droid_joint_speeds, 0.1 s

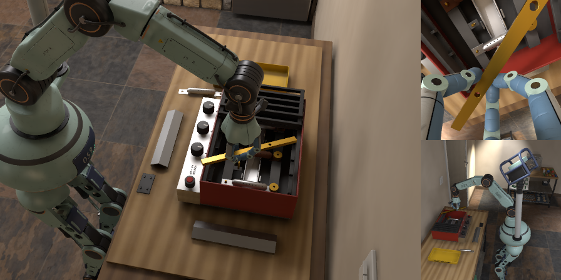R joints 7 33 79 0 62 52, 571 -68 1048, 1 -1 -100, 53 -85 1, 10, tips 0 -21 147, 7 7 144, -7 6 144. Torso joints 307. Base. Camera 634 -758 1954, -12 62 -77, 98 20 0

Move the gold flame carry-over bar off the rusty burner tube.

[0.11, 0.04, 0.09, 0.28, -0.14, 1.00, 1.00, 0.000, 0.000, 0.000, 0.000, 0.000, 0.000, 0.000, 0.000, 0.000, 0.000, 0.000, 0.000, 0.00]
